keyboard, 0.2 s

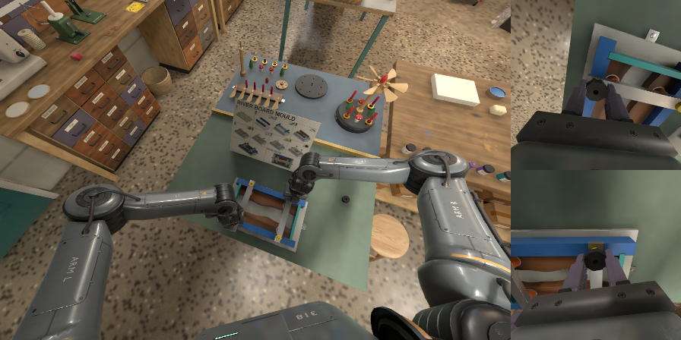R 167 784 194, 0 100 -1, 98 0 -18, 35. L -86 785 87, 0 100 0, 27 0 96, 35. Base. Head -12 67. Camera 1706, 0 92 39, 100 0 0

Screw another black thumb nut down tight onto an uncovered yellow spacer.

R> a1 e24 x34 L> e24 x10
